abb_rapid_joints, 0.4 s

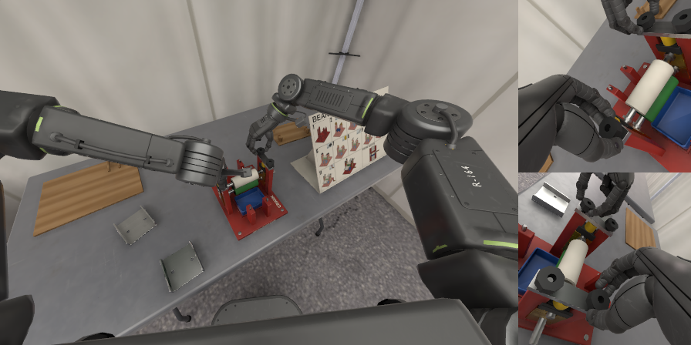R joints 92 27 -97 70 128 -68 -66, 560 -53 930, -1 0 -100, -20 98 0, 24, tips 13 21 104, 20 58 105, 5 57 105, -8 34 55, -18 33 50. L joints 112 31 -116 130 59 -77 110, 440 67 929, -1 -1 -100, -100 -8 1, 23, tips 12 -20 104, 20 -55 106, 5 -56 105, -9 -34 56, -18 -33 50. Torso joints 664. Base. Camera 131 -8 1330, 64 -6 -77, -9 -100 0
T_ROB_R: MoveAbsJ [92.2,26.6,-96.9,70.0,127.5,-67.6,-66.3], vmax, fine, tool0;
T_ROB_R: g_MoveTo 23.8;
T_ROB_R: Set_thumb [12.7,21.2,104.4];
T_ROB_R: Set_index [19.7,58.3,104.7];
T_ROB_R: Set_middle [5.2,56.8,104.9];
T_ROB_R: Set_ring [-8.0,34.0,55.5];
T_ROB_R: Set_little [-17.5,32.7,50.0];
T_ROB_L: MoveAbsJ [112.1,30.9,-115.8,130.4,58.9,-76.5,110.4], vmax, fine, tool0;
T_ROB_L: g_MoveTo 22.9;
T_ROB_L: Set_thumb [12.4,-20.4,104.3];
T_ROB_L: Set_index [20.3,-55.3,105.8];
T_ROB_L: Set_middle [5.2,-56.4,105.3];
T_ROB_L: Set_ring [-8.7,-33.9,55.6];
T_ROB_L: Set_little [-17.7,-32.8,50.4];
Set_torso [664.5];
Set_base [0.0,0.0,0.0];

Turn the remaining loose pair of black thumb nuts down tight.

T_ROB_R: MoveAbsJ [95.8,31.5,-102.0,80.8,122.4,-53.4,-46.6], vmax, fine, tool0;
T_ROB_R: g_MoveTo 23.3;
T_ROB_R: Set_thumb [12.6,19.6,104.4];
T_ROB_R: Set_index [19.7,53.7,105.7];
T_ROB_R: Set_middle [5.2,57.2,105.0];
T_ROB_R: Set_ring [-8.0,34.1,55.5];
T_ROB_R: Set_little [-17.4,32.7,50.1];
T_ROB_L: MoveAbsJ [114.6,38.7,-119.9,131.8,55.3,-57.2,84.8], vmax, fine, tool0;
T_ROB_L: g_MoveTo 3.0;
T_ROB_L: Set_thumb [15.5,-48.4,93.4];
T_ROB_L: Set_index [17.7,-40.0,99.6];
T_ROB_L: Set_middle [4.3,-43.4,99.4];
T_ROB_L: Set_ring [-8.7,-33.9,52.6];
T_ROB_L: Set_little [-17.7,-32.8,48.4];
Set_base [-0.1,0.0,0.0];
